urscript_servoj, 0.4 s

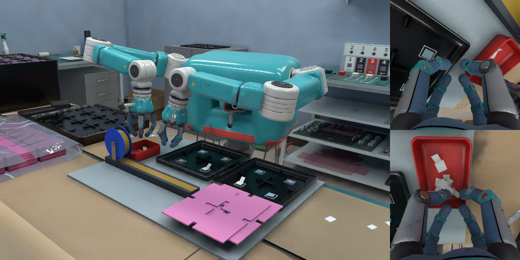R joints 98 66 -80 126 97 -82 -134, 393 -197 828, 5 -2 -100, -82 -57 -4, 22, tips 0 -17 123, 18 0 123, 0 18 123, -17 0 123. L joints 95 22 -67 95 88 -83 -107, 406 -73 828, 2 -24 -97, 95 -31 9, 21, tips 0 18 123, 17 0 123, 0 -17 123, -17 0 123. Torso joints 273. Base. Camera 1293 535 1219, -82 -48 -31, -51 86 2
servoj([1.7061, 1.1480, -1.3915, 2.1999, 1.6902, -1.4318, -2.3466]) # right
rq_move(211) # right
set_thumb([0.000, -0.017, 0.123]) # right
set_index([0.018, 0.000, 0.123]) # right
set_middle([0.000, 0.018, 0.123]) # right
set_ring([-0.017, 0.000, 0.123]) # right
servoj([1.6536, 0.3828, -1.1615, 1.6555, 1.5392, -1.4438, -1.8679]) # left
rq_move(212) # left
set_thumb([0.000, 0.018, 0.123]) # left
set_index([0.017, 0.000, 0.123]) # left
set_middle([0.000, -0.017, 0.123]) # left
set_ring([-0.017, 0.000, 0.123]) # left
set_torso([0.273])
set_base([0.000, 0.000, 0.0000])

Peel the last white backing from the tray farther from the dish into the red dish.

servoj([1.7758, 0.7726, -1.4016, 2.0972, 1.6035, -1.4515, -2.0582]) # right
servoj([1.5983, 0.6875, -1.1707, 1.9770, 1.5280, -1.4978, -2.1155]) # left
rq_move(211) # left
set_index([0.018, 0.000, 0.123]) # left
set_torso([0.275])
set_base([0.000, 0.000, -0.0004])
